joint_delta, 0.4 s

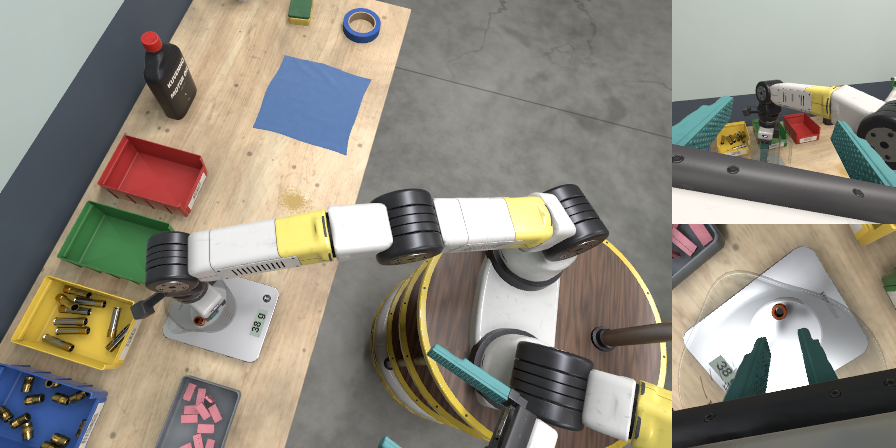R joints -31 66 -13 35 9 78 136, 734 189 85, 4 11 -99, 93 -37 0, 33. L joints -1 -55 -28 143 57 34 76, 358 243 430, 94 -33 -7, -33 -92 -22, 110. Camera 478 246 923, 5 -34 -94, -96 -27 5

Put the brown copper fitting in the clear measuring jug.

R514396521564528483476500
